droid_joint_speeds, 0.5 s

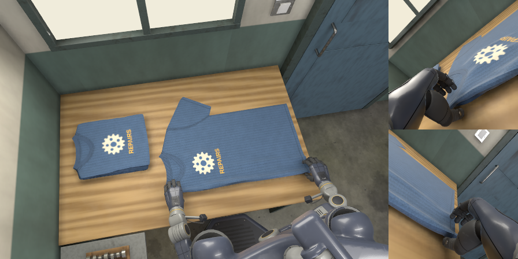R joints 87 -26 -20 122 50 -76 -74, 355 -324 27, 42 -1 -91, 91 0 42, 42, tips 15 19 125, 21 77 126, 4 74 126, -14 76 122, -29 78 111. L joints -13 -43 31 126 42 -28 -24, 352 287 27, 41 0 -91, -91 -1 -41, 44, tips 15 -17 125, 21 -76 126, 3 -76 126, -14 -77 123, -29 -79 111. Torso joints 509. Base. Camera 103 273 1314, 38 -8 -92, -16 -99 2

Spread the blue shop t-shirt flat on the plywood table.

[0.00, 0.01, 0.00, 0.03, -0.01, -0.02, 0.03, 0.39, 0.001, 0.003, 0.001, 0.001, -0.006, 0.001, -0.002, 0.008, 0.000, 0.000, 0.010, -0.001, 0.000, 0.002, 0.000, 0.00, 0.00, 0.01, 0.02, 0.00, -0.02, 0.01, 0.40, 0.001, -0.005, 0.001, 0.001, -0.002, 0.000, 0.000, -0.005, 0.000, 0.000, -0.006, -0.001, 0.003, -0.008, -0.001, 0.000, 0.000, 0.000, 0.000]
